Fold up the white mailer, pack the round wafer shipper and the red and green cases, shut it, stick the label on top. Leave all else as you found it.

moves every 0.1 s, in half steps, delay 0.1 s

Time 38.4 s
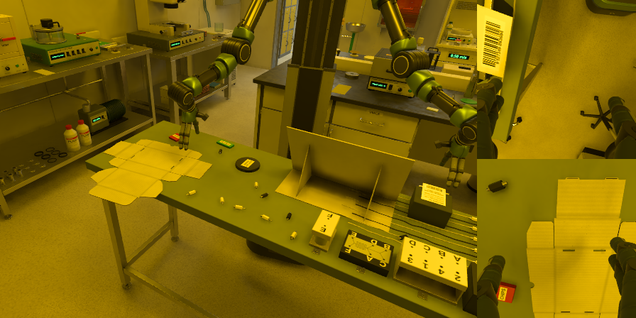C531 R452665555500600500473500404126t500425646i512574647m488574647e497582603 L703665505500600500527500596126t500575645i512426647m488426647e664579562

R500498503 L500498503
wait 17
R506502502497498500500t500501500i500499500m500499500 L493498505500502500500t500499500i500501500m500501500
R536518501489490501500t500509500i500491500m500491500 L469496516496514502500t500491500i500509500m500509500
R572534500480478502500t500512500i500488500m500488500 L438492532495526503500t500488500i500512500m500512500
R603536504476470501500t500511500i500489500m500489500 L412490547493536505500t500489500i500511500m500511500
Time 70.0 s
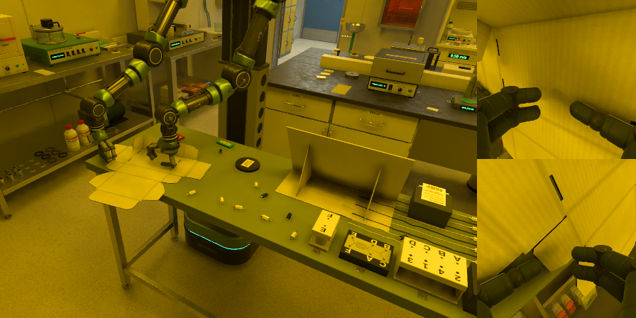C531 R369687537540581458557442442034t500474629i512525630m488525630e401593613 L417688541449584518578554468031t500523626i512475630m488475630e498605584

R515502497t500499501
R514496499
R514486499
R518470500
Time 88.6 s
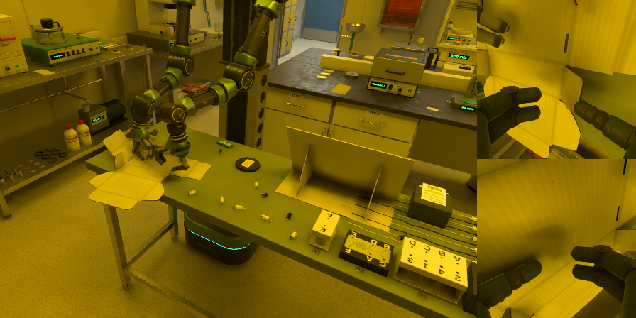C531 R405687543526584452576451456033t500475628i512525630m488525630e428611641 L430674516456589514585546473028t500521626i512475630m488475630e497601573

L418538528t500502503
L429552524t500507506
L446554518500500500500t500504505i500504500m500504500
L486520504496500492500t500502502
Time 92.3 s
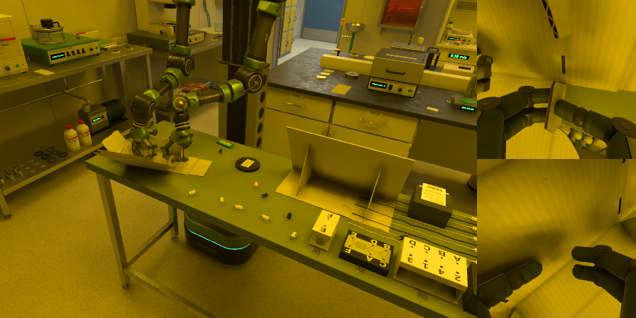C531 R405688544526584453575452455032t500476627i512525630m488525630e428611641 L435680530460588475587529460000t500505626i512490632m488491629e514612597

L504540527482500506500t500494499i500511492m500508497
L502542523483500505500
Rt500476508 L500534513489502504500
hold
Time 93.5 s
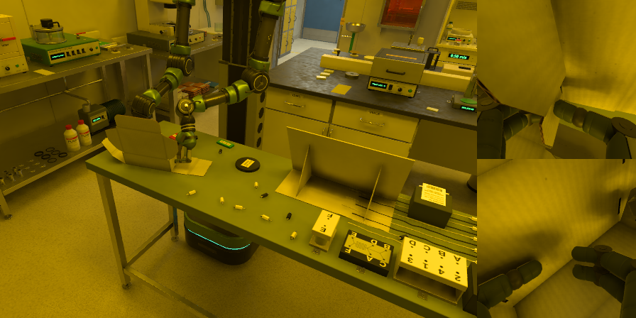C531 R405688544526584453575451456032t500476627i512525630m488525630e428612641 L436685535456582463586527456000t500505626i512490631m488491630e519613601

R499492494 Lt500496501i500512491
R498482493
R497472497t500484505 L497508497
R496458502500498497500t500490503
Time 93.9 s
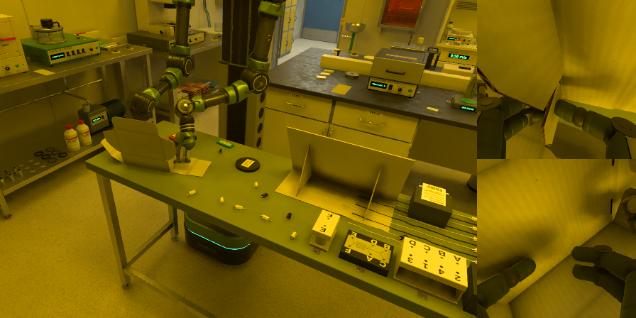C531 R405684543527584453575451455044t500463633i512525630m488525630e428612641 L435685534456582464586527456000t500505627i512491630m488491630e519613601

R480440512503494497500t500498501
R458426520508490496500t500506496i500499500m500499500
R433420528513486493500t500517495
R414424530514484489500t500517495i500498500m500498500
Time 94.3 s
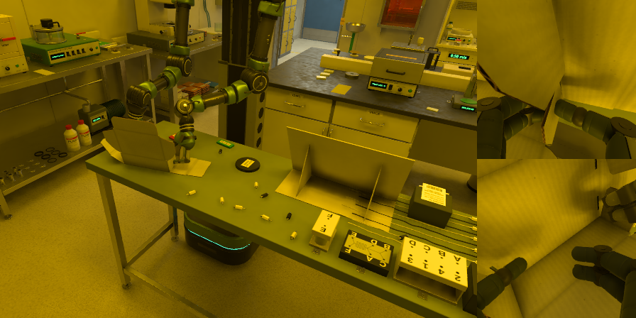C531 R402676544530584456575451457050t500458635i512525630m488525630e428612642 L435685534456582464586527456000t500505627i512491630m488491630e519613601

R398434533514482486500t500510498i500500501m500500501
R390446534514482483500t500499500i500498500m500498500
R384464532512480482500t500504499i500498500m500498500 Lt500497501i500512491m500509495
R382484531511480480500t500505498i500498499m500498499
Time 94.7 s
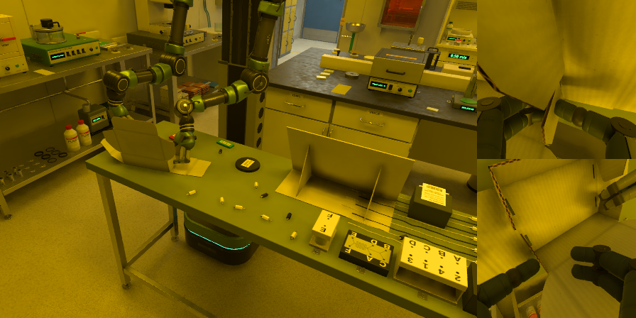C531 R382662551543585468575447461035t500471631i512523631m488523631e416608634 L435685534456582464586527456000t500505627i512491630m488491630e519613601

R385508530509480479500t500510496i500496498m500496498
R395528531505480481500t500506500i500497500m500497500
R412552529503478484500t500501500i500498500m500498500
R429574530499478489500t500501501i500498501m500498501
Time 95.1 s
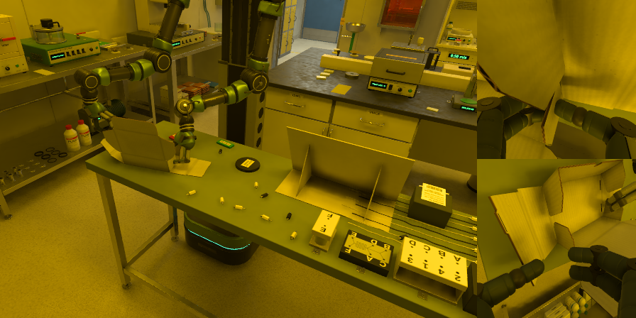C531 R363664557557579478572439468023t500480629i512520630m488520630e400599625 L435685534456582464586527456000t500505627i512491630m488491630e519613601

R449594534494478495500t500502500i500499500m500499500
R468600536492480501500t500506498i500496499m500496499
R487574528t500501500i500499500m500499500
R500540516497494503500t500505498i500495499m500497500
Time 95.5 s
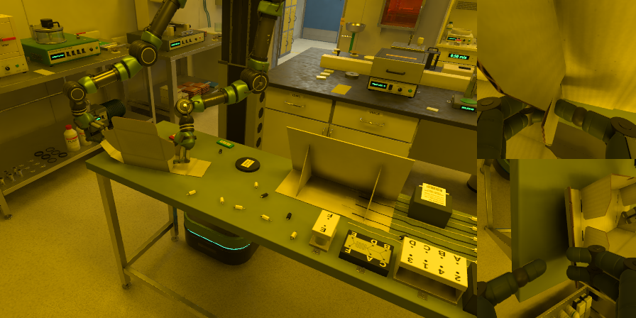C531 R353680563563576484573435480018t500482628i512518630m488516628e390592621 L435685534456582464586527456000t500505628i512491630m488491630e519613601

Rt500498501i500501501m500504503 Li500512490m500510494
hold
Rm500506504
Rm500506504
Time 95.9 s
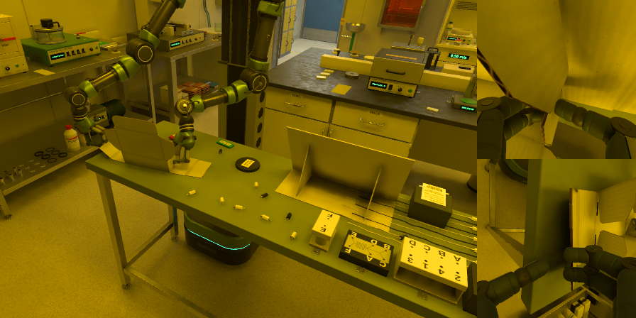C531 R353683564562576484574436482017t500482628i512517630m488514628e390592621 L435685534456582464586527456000t500505628i512491630m488491630e519613601

Rm500506504
Rm500506504
Rm500506503
Rm500506503
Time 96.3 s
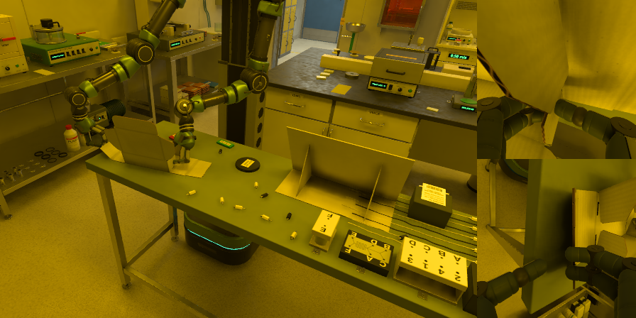C531 R352683564562577484574436482020t500481629i512518631m488517631e390592621 L435685534456582464586527456000t500505628i512491630m488491630e519613601

hold
hold
hold
hold
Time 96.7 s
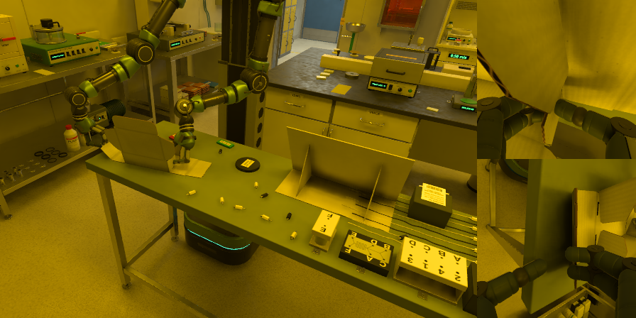C531 R353683564562577484574436482021t500481629i512518631m488519631e390592621 L435685534456582464586527456000t500505628i512491630m488491630e519613601

L503514505
L505522507
Rm500503502 L505522507
Lt500496500i500513489m500510494
hold
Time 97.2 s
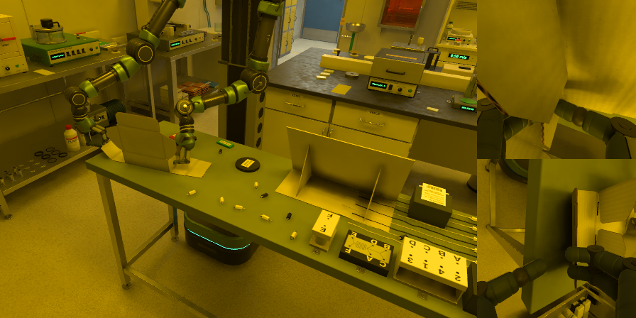C531 R353683564562577484574436482021t500481629i512518631m488519631e390592621 L435686535456582463586527456000t500505628i512491630m488491629e519613601

hold
hold
R496500502
R486500504m500502502
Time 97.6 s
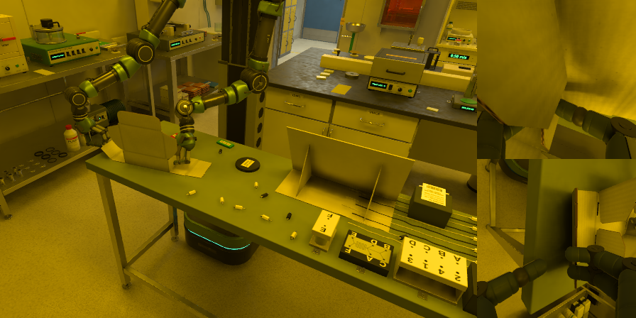C531 R353683564562577484574436482021t500481629i512518631m488519631e390592621 L435686535456582463586527456000t500505628i512491630m488491629e519613601

R478500508m500502501
R477500507
R483500505m500499499
Rm500498499
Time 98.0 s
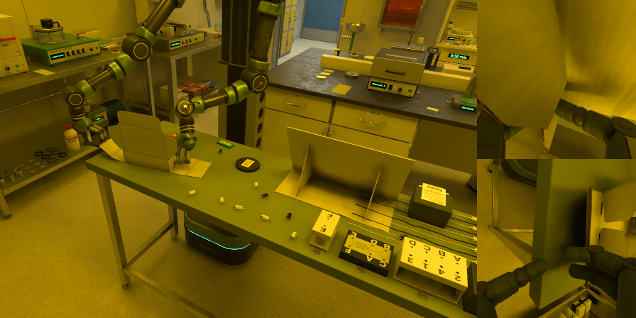C531 R348683565562577484574436481022t500481629i512518631m488521632e385587619 L435686535456582463586527456000t500505628i512491630m488491629e519613601

Rm500497499
Rm500498499
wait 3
R504496501
hold
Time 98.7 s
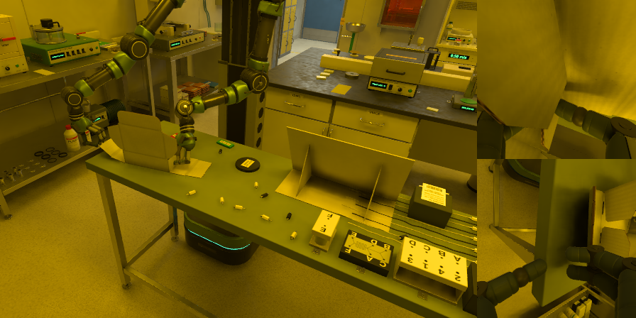C531 R348683565562577484574436481020t500481629i512518631m488518631e384587619 L435686535456582463586527456000t500505628i512491630m488491629e519613601

R504496501
hold
hold
hold
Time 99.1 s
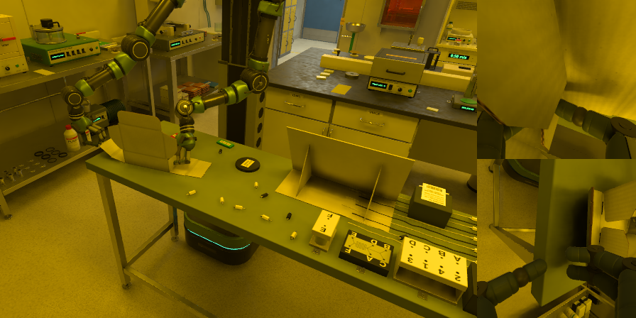C531 R348683565562577484574436481020t500481629i512518631m488518631e385588620 L435686535456582463586527456000t500505628i512491630m488491629e519613601

R505506504500502500500t500501499i500499499m500498499
R506512505500502503500t500505498i500496498m500495498
R507516508500504503500t500501500i500499500m500499500
R508516506502504504500t500505498i500496499m500496499
R508516506502504504500t500501502i500498501m500498501
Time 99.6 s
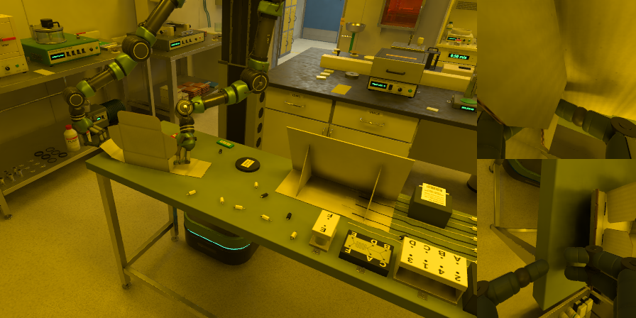C531 R349685566561577484575436480015t500484628i512516629m488515630e386589620 L435686535456582463586527456000t500505628i512491630m488491629e519613601

R509518505502504504500t500503502i500496501m500497501
R517514501t500504499i500497499m500496499
R527506496t500507495i500494497m500494497
R533486494t500503497i500499498m500498498
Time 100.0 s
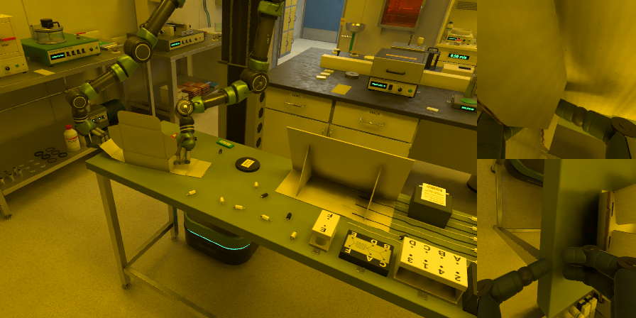C531 R351688567559579483575438478008t500487628i512512630m488512630e389592622 L435686535456582463586527456000t500505628i512491630m488491629e519613601

R535466492t500494501i500506501m500506501
R536458493t500488504i500511502m500512502
R538458495t500488503i500511502
R539464496t500493502i500508502
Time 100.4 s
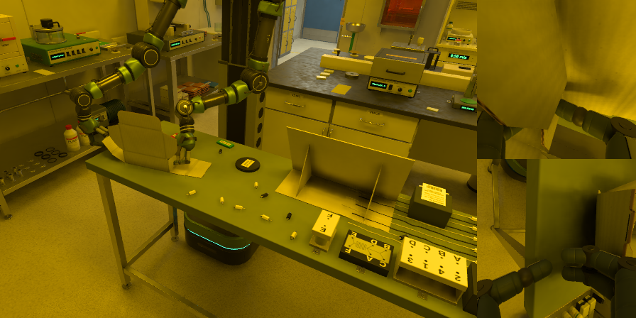C531 R356683565559579483576439478018t500482628i512517630m488517630e397599626 L435686535456582463586527456000t500505628i512491630m488491629e519613601

R541466497i500503501
R545468498
R548470498
R535480498 Lm500509496
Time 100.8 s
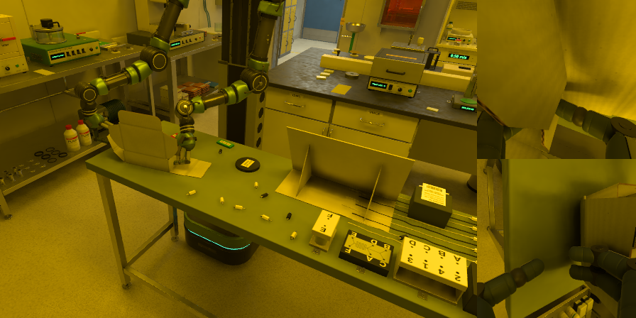C531 R364677565559579483576439478027t500478630i512522631m488521630e405603631 L435686535456582463586527456000t500505628i512491630m488491629e519613601

hold
hold
L502510501
hold
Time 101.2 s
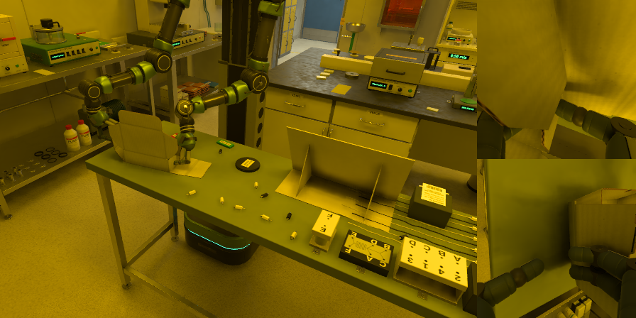C531 R367675565559579483575438478027t500478630i512521631m488521630e406604631 L435686535456582463586527456000t500505628i512491630m488491629e519613601

R503498500
hold
R514498499t500493500i500508500m500507500
R532498495500502500500i500509499
R550498492497502500500i500510499
